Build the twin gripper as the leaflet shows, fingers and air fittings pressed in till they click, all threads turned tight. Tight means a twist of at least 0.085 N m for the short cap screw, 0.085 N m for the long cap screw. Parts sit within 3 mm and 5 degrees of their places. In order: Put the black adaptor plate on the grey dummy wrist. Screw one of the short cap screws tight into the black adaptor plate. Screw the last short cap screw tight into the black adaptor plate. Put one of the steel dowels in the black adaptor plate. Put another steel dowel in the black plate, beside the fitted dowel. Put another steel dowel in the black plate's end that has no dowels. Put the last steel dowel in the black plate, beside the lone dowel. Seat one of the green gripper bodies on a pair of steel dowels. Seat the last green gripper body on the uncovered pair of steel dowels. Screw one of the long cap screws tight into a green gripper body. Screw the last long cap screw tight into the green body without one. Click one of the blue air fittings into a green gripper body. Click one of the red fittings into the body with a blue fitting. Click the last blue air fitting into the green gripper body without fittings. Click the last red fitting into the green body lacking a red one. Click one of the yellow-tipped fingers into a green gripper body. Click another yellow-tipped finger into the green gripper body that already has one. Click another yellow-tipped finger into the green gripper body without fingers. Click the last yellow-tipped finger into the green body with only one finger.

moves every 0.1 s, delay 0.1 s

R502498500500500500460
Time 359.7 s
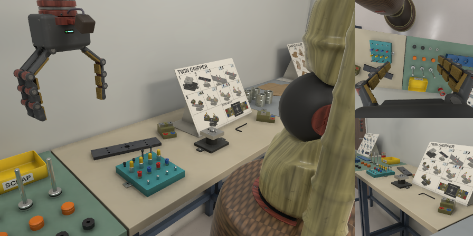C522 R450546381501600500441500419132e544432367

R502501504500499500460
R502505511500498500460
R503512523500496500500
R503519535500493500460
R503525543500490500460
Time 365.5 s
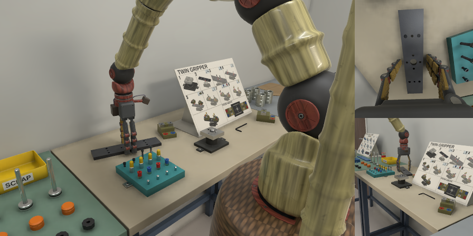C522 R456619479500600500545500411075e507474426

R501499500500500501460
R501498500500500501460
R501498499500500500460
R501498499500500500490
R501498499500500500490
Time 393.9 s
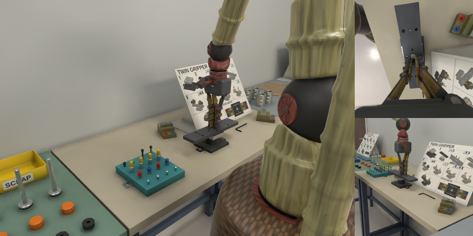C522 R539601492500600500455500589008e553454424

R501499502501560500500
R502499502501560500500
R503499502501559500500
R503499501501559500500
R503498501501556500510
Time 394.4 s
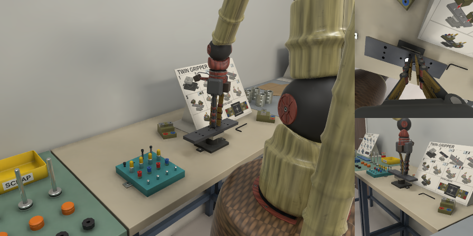C522 R540601494500600500567500574008e554454425

R503498500500540500508
R502498499500521500500
R502498498501508500500
R501498498
R501498498500500499500
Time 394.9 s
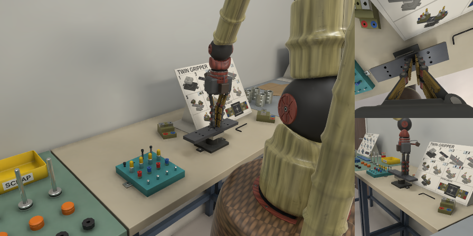C522 R540601494500600501591500542015e554454424

hold
hold
hold
hold
hold
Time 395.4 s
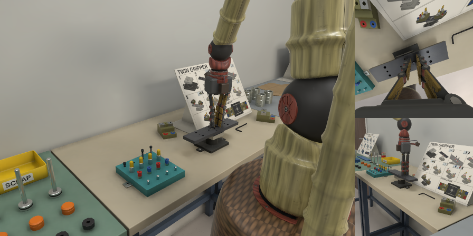C522 R540601494501600500591499542016e554454425

R499498499500481500500
R498498498500461500500
R498498496500448500500
R499498495500443500500
R499498495500441500500
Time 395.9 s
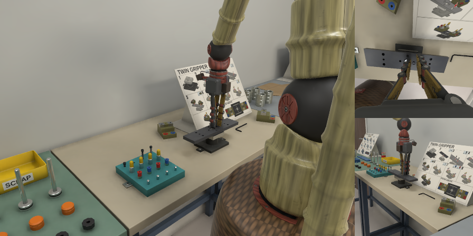C522 R540601493500600500533500594016e553454424

R500499495500441500500
R501499496500441499500
R501498496500440499500
R501498496500440500500
R502498496500441500500
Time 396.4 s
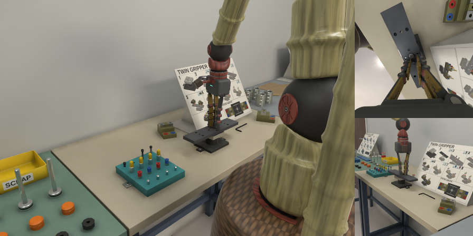C522 R540601491500600500439500579016e554453423

R504498497500441499500
R504498498500441499500
R503498498499440500500
R503498499499440500500
R504498500500441499500
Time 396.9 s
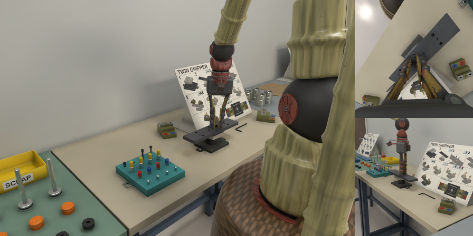C522 R541601491500600500402500483016e554453423

R504498500501441499500
R503498500500441500500
R502498501500440500500
R501499502500440500500
R500499502500441499500
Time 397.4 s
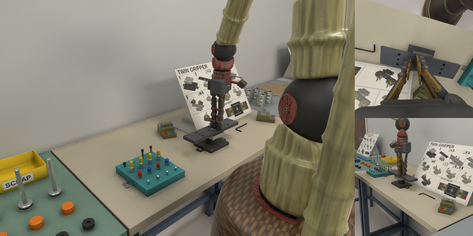C522 R543601492500600500481500402016e555453424

R500498502500441499500
R499498502500440500500
R499498501500440500500
R499499501500444500484
R499498500501461500500
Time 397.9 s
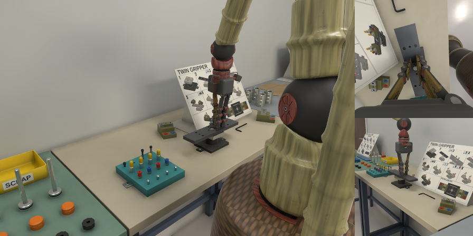C522 R542601494500600500570499428016e555454425

R499498499501479500500
R500498498500492500500
hold
R500499498500500500500
hold
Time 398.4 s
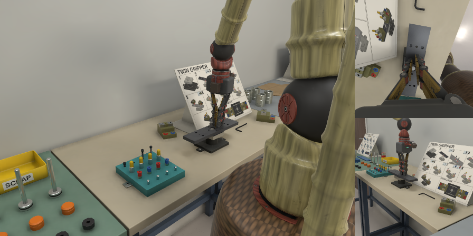C522 R542601494500600500582500443008e555454425

hold
hold
R501499498500520500500
R502499497500540500500
R502499496500552500500
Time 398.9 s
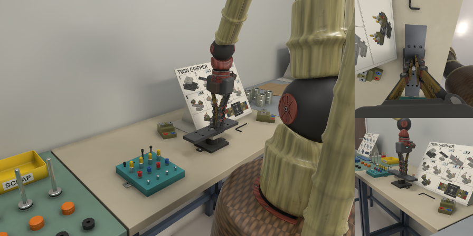C522 R542601494500600500563500422007e555454424

R502499496500556500500
R501499496500558500500
R500499496500559501500
R500499496500560501500
R499499496500560500500
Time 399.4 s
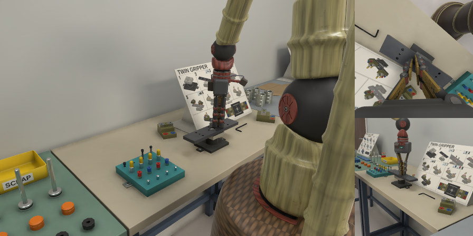C522 R543601492500600500463500407007e555453424

R498499497500559500500
R498499497500559500500
R498499498501560501500
R498499499501560501500
R498499500501559501500
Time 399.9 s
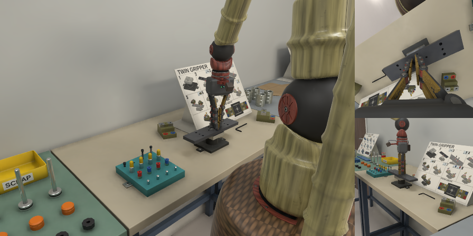C522 R541601491501600500400501501007e554453423

R498499500500559501500
R498499501500560501500
R499499501500560500500
R499499502501559500500
R500499502501559500500
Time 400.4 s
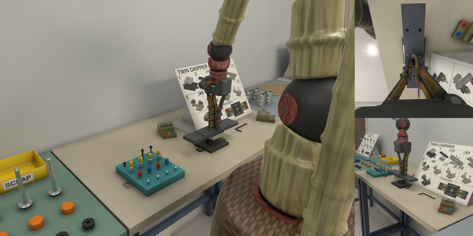C522 R539601491501600499446501584007e553454423

R501499502501559500500
R502499502501560500500
R502499502501560500500
R503499502501559500500
R504499501501559500500
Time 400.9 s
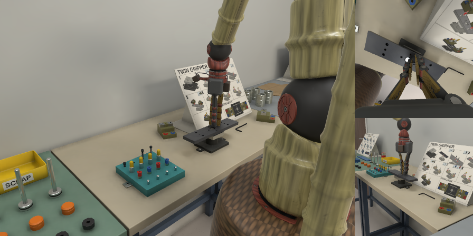C522 R539601494500600500558500581007e553454424

R504499500501556500510
R503499500501540500508
R502498499500521500500
R502498498500508499500
hold
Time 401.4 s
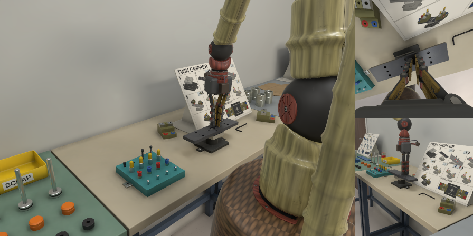C522 R540601494500600500590500543011e554454424

hold
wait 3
R500498499
hold
hold
R499498498500481500500
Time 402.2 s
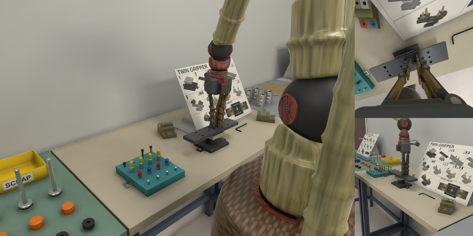C522 R540601494501600500589499545015e554454424

R499498497500461500500
R498498497500448500500
R499499496500443500500
R499499496500441500500
R500498495500441500500
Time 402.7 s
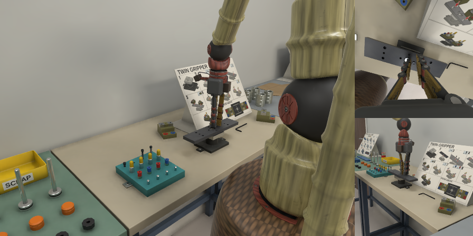C522 R540601493500600500522500598015e553454424

R500497495500441500500
R501498495500441499500
R502499496500440499500
R503499496500440500500
R503498497499441500500
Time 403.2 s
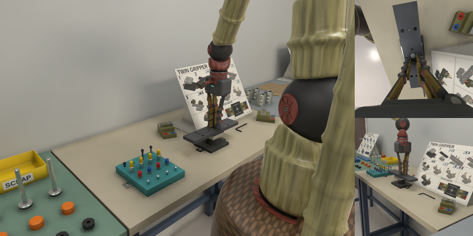C522 R540601491500600500417500555015e554453423

R503498498500441499500
R503498499500441499500
R504498498500440500500
R504498499500440500500
R504498500500441499500
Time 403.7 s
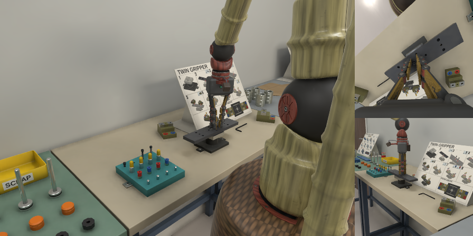C522 R542601491500600500408500461015e555453423

R502498501500441499500
R502499502500441500500
R501499502500440500500
R501498502500440499500
R500498501500441499500
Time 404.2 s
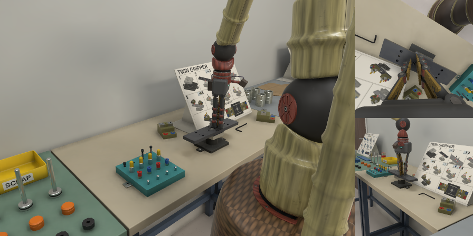C522 R543601493500600500492500400015e555454424

R499498501500441500500
R499498501500441500500
R499498502500444500484
R499498501500460500500
R499498500501479500500
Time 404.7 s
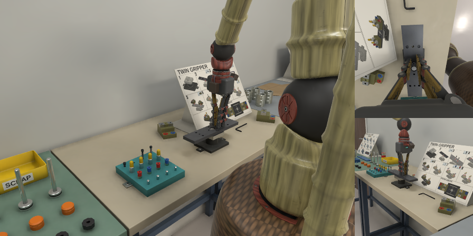C522 R542601494500600499578499437015e555454425

R500499498501492500500
R500499498
hold
hold
hold
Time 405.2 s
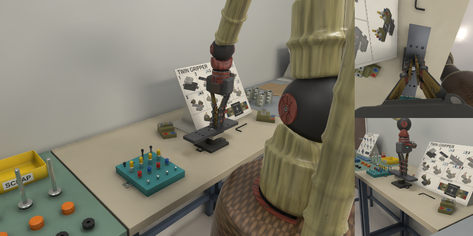C522 R542601494500600500582500443008e555454425

hold
R501498498500519500500
R502498497500539500500
R502498496500552500500
R502498496500557501500
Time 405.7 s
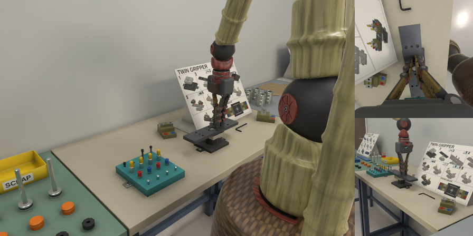C522 R543601493501600500537500407007e555454424

R501498496500559501500
R500498496500559500500
R500498496500559500500
R499498496500559500500
R499498497500559501500
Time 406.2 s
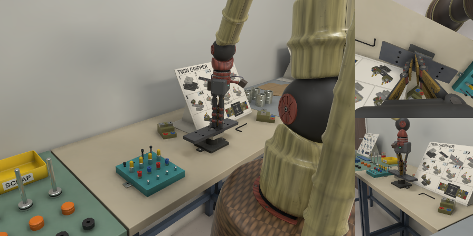C522 R542601491501600500435500424007e555454423

R498498497501560501500
R498498498501560500500
R498498499500559500500
R498498500500559501500
R498498500501560501500
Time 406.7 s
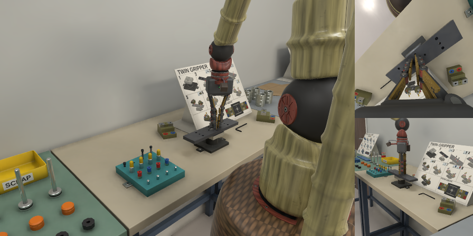C522 R541601491501600499401501512007e554453423

R498498501501560501500
R499498501501559500500
R500498502501559500500
R500498502501560500500
R501498502501560500500
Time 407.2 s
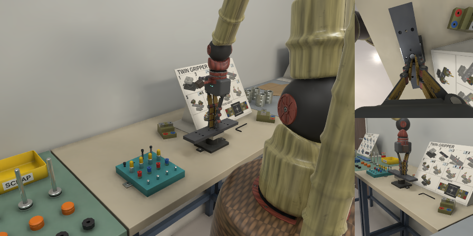C522 R539601492500600500465501594007e553454424

R502498502501559500500
R502498502501559500500
R503498502501560500500
R504498501501560500500
R504498501501556500510
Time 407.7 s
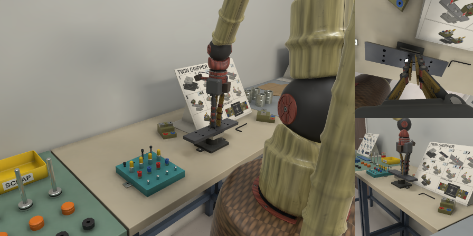C522 R539601494500600500567500574007e554454424

R503498500500539500508
R502498499500521500500
R502497498500508499500
R501497498500502499500
hold
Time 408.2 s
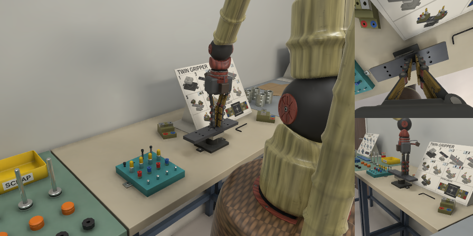C522 R540601494500600500590500543016e554454424

R500499499
hold
hold
hold
R499498498500481500500
R499498497500461500500
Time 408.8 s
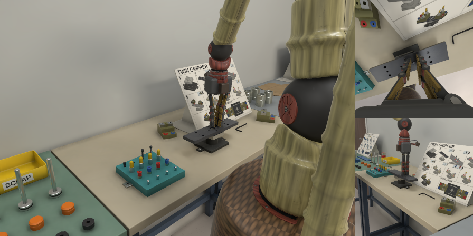C522 R540601494500600500585500552015e554454424

R498498496500448500500
R499498496500443500500
R499498496500441500500
R500498496500441500500
R500498496500441500500
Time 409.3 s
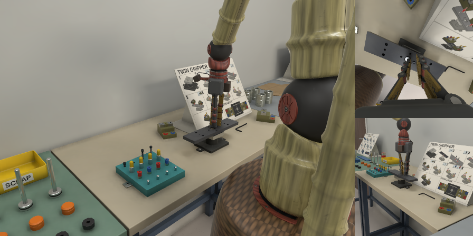C522 R539601493500600500511500599015e553454424

R501498496500440500500
R502499496500440500500
R503499496500441500500
R503498496500441499500
R503498497500441499500
